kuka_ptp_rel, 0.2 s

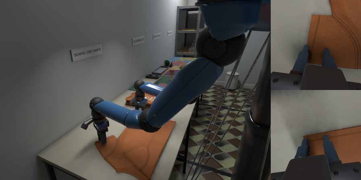R joints -1 13 88 0 -101 90, 517 -211 19, 0 0 -100, -100 0 0, 34. L joints -10 29 65 0 -94 -111, 596 125 21, -1 0 -100, -86 51 0, 34. Torso joints 717. Base. Camera 79 704 619, 42 -83 -37, -90 -44 -3

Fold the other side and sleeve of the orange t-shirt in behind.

R: PTP_REL {A1 0.00, A2 -0.01, A3 -0.25, A4 0.00, A5 0.25, A6 -0.01}
L: PTP_REL {A1 0.00, A2 0.07, A3 -0.38, A4 0.00, A5 0.31, A6 0.00}
